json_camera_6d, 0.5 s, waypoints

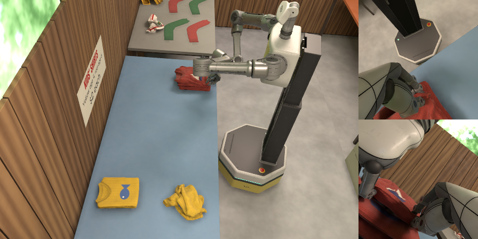R 204 -367 2393, -69 47 55, -72 -48 -50, 2, tips 17 44 134, 27 61 137, 3 62 138, -11 51 131. L 199 -264 2300, -69 47 55, -72 -48 -50, 0, tips 18 -48 132, 25 -63 136, 6 -63 136, -11 -57 132. Base. Camera 1590, 4 -67 -74
{"right": {"position": [0.204, -0.367, 2.393], "rotation": [-0.029, 0.744, -0.667, -0.722, -0.477, -0.501], "gripper": 0.002, "thumb": [0.017, 0.044, 0.134], "index": [0.027, 0.061, 0.137], "middle": [0.003, 0.062, 0.138], "ring": [-0.011, 0.051, 0.131]}, "left": {"position": [0.199, -0.264, 2.300], "rotation": [-0.032, 0.745, -0.666, -0.722, -0.478, -0.500], "gripper": 0.000, "thumb": [0.018, -0.048, 0.132], "index": [0.025, -0.063, 0.136], "middle": [0.006, -0.063, 0.136], "ring": [-0.011, -0.057, 0.132]}, "base": [0.000, 0.000, 0.000]}

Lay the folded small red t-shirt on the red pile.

{"right": {"position": [0.213, -0.363, 2.395], "rotation": [-0.028, 0.742, -0.670, -0.712, -0.485, -0.508], "gripper": 0.000, "thumb": [0.024, 0.089, 0.107], "index": [0.018, 0.029, 0.121], "middle": [0.005, 0.042, 0.127], "ring": [-0.011, 0.051, 0.131]}, "left": {"position": [0.210, -0.258, 2.301], "rotation": [-0.031, 0.741, -0.670, -0.715, -0.485, -0.504], "gripper": 0.000, "thumb": [0.023, -0.085, 0.110], "index": [0.020, -0.035, 0.122], "middle": [0.005, -0.047, 0.129], "ring": [-0.011, -0.056, 0.132]}, "base": [0.000, 0.000, 0.000]}
